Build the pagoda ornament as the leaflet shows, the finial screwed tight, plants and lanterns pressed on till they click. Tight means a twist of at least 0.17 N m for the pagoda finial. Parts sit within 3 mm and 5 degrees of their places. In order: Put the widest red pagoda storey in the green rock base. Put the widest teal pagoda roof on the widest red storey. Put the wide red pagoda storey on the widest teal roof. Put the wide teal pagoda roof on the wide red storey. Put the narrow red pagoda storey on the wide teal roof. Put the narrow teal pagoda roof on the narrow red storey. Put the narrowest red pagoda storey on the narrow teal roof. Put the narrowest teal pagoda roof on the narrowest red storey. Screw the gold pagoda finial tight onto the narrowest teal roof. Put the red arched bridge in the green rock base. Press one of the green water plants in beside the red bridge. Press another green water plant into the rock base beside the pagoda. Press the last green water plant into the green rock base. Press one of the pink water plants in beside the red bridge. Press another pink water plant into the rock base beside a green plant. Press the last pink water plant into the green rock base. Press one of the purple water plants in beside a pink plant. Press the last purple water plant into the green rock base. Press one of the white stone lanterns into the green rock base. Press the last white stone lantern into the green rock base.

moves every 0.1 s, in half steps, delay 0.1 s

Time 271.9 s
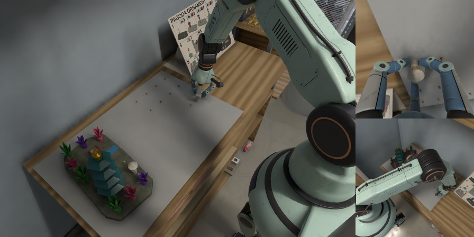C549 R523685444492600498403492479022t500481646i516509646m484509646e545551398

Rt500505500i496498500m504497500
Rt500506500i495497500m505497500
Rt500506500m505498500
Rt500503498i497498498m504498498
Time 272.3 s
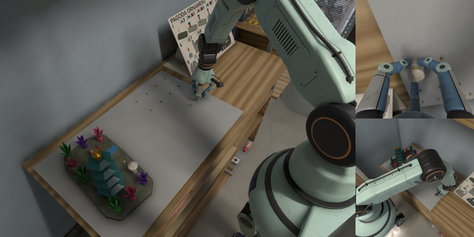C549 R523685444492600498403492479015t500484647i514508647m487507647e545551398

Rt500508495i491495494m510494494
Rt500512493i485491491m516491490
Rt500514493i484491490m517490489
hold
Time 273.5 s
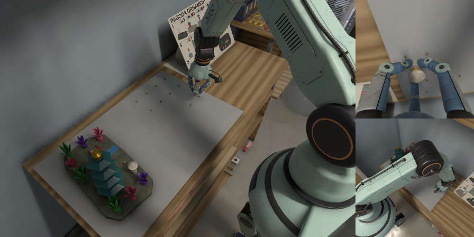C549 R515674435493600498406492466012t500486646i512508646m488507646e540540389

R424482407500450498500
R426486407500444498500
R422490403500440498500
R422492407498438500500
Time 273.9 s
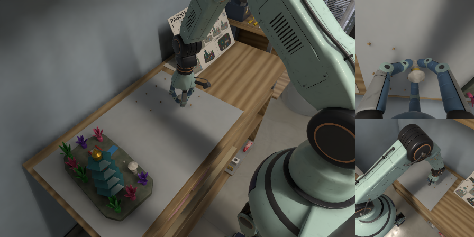C549 R501671417495600496423494437012t500486646i512508646m488506646e532536380

R422492405498436500500
R424494407498436500500
R424496405498438500500
R424498405496440500500
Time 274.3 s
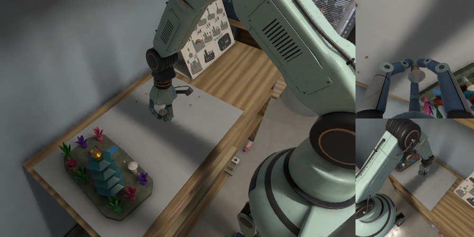C549 R484669396499600494462494408012t500486646i512508646m488506646e521534368

R424498405496442502500
R422502403496446502500
R426504407496452502500
R432506418498462502500t500512494i485490491m517492490
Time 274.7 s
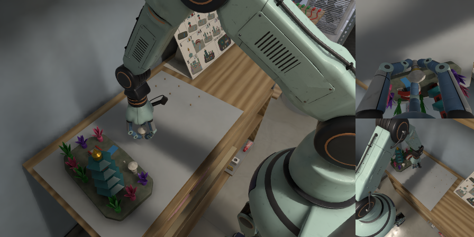C549 R467669374502600492506492400012t500486646i512508646m488506646e511536356

R441510429498470502500
R461516449498480500500
R477520469498490500500
R489520487498496502500
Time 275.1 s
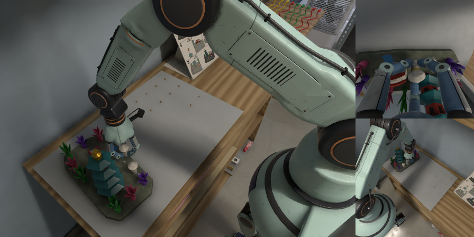C549 R454672358504600492530491405012t500486646i512508646m488506646e503542347

R496520498
R500514502
hold
R500502500
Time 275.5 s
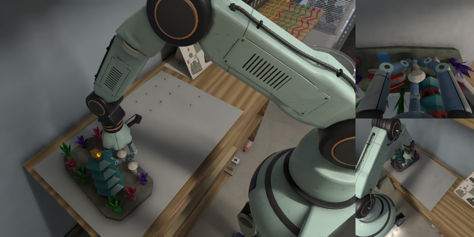C549 R453675357504600491531490405012t500486646i512508646m488506646e502544347

hold
hold
hold
R502502500498500500500
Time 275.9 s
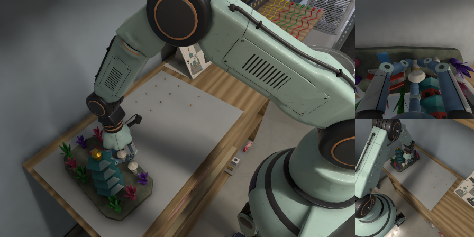C549 R453676357503600491531490405012t500486646i512508646m488506646e502545347

R500506502494500497500
R500510502494500497500
R500512500
R500510500
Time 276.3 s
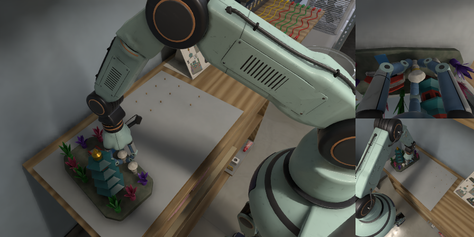C549 R453678357505599488531487406012t500486646i512508646m488506646e501547348

R500512500
R500516500i485489491m516493491
R500498500
hold
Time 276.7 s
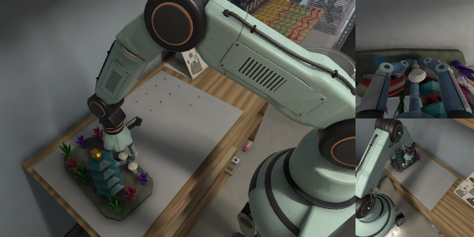C549 R453679357505599488531487406012t500486646i513507646m488507646e501547348

hold
hold
hold
hold
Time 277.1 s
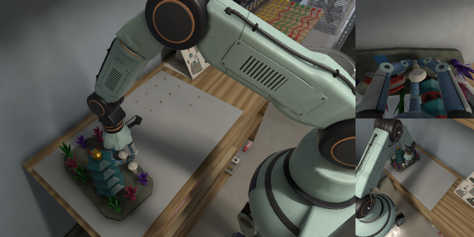C549 R453678357504599488531487406012t500486646i513507646m489507646e501547348

R500494500
R500488500
R500488500
hold
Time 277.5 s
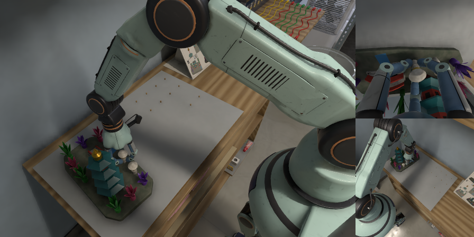C549 R453676357504599488531487406012t500486646i513507646m489507646e501546348

Ri484490490
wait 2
R500502500500500496500
R498506498499500492500
R496510498499500492500
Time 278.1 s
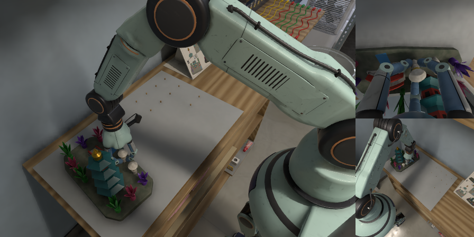C549 R453676357506599488531487406012t500486646i513507646m489507646e501546348

R498512500
R500512500
R500510500
R500510500
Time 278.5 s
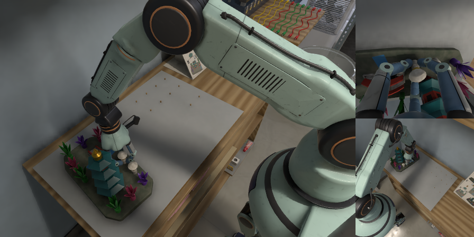C549 R453679357509599487530485406012t500486646i513507646m489507646e499550348

R502512500i483491490m515492491
R502512500
R500500500
hold
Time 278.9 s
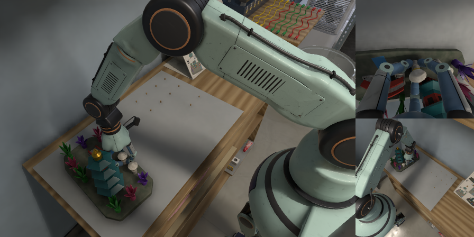C549 R452679357509599488530486406012t500487646i513508646m488507646e499550348

hold
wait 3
Rt500509496i487492493m512494494
R502500498t500503499i495497498m504498498
Rt500499500i501501500m499501500
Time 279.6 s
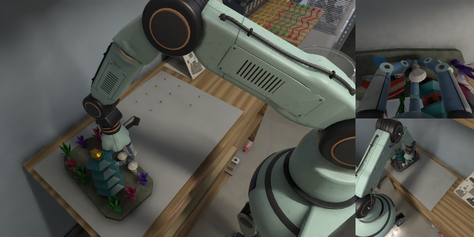C549 R452679357509599488530485406012t500486646i513508646m488507646e499550348

Rt500497500i503502500m497502500
Rt500495500i504503500m496503500
Rt500487500i510506500m489506500
Rt500486500i508504500m491505500
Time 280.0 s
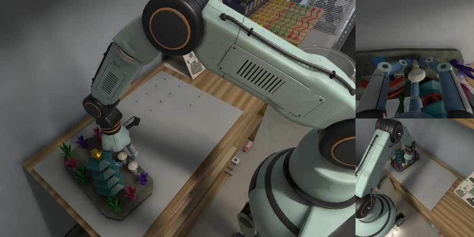C549 R453679357509599487530485406020t500483646i517510647m485509646e499550348

Rt500486501
Rt500489501
hold
R498498502t500493502
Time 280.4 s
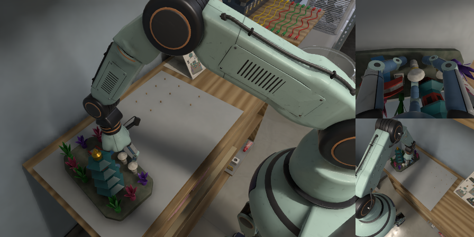C549 R453679357509599488530485406039t500472645i523513647m477513646e499550348

R498476502t500495502
R500450502t500497502
R502430500t500504500
R508424499t500500499i505503500m495503500
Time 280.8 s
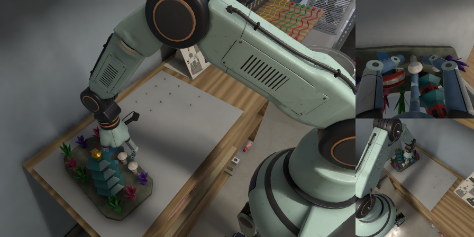C549 R453671357509599488530485406043t500466647i524513647m477514646e501546348

R534426500504500502500t500500499
R562432503508500505500
R590442504511500507500
R602456503511500507500
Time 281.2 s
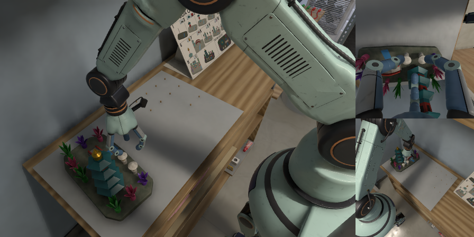C549 R462656358506599492530490405049t500467646i528516647m472516646e511530345

R595468500510500505500
R578478501508500503500
R554486502
R528494501502500500500
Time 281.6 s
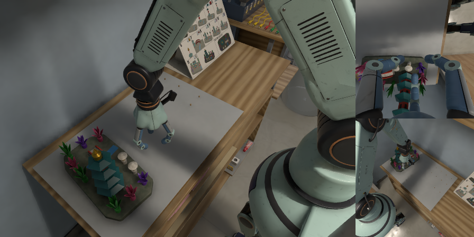C549 R482649358501600499530498405050t500467646i529516647m472516646e526515342

R512498501
R506500501
hold
hold
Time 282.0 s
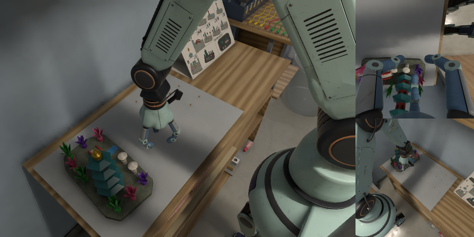C549 R484649358501600499531499405050t500467646i529516647m472516646e528513342

hold
hold
hold
hold
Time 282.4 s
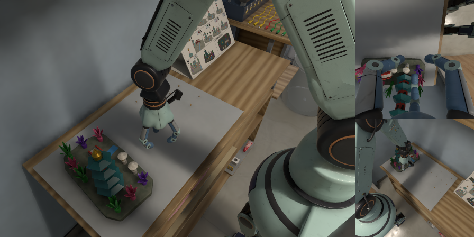C549 R484649358501600499531499405050t500467646i529516647m472516646e528513342

hold
hold
hold
hold
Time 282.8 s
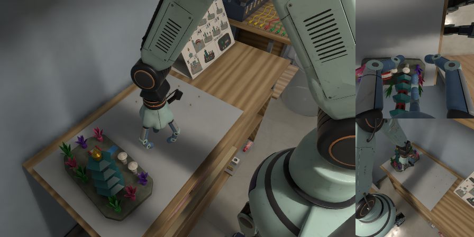C549 R484649358501600499530499405050t500467646i529516647m472516646e528513342

done
